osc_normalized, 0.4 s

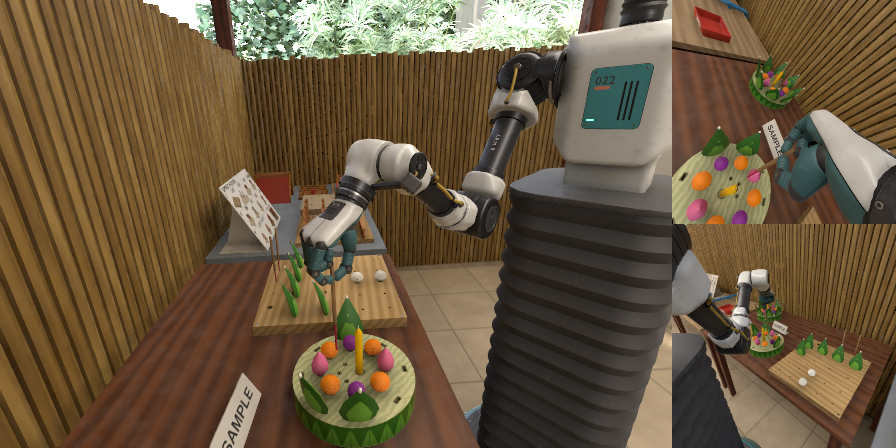R 579 -239 218, 9 2 -100, 100 -2 9, 0, tips 17 35 106, 19 53 108, 6 44 69, -10 41 61, -21 40 56. Base. Camera 888 131 493, -62 -71 -33, -74 67 -4

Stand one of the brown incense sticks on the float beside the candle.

[-0.014, 0.068, -0.237, 0.002, 0.001, 0.030, 1.00, 0.000, 0.000, 0.000, 0.000, 0.000, 0.000, 0.000, 0.000, 0.000, 0.000, 0.000, 0.000, 0.000, 0.000, 0.000, 0.000, 0.000, 0.000]
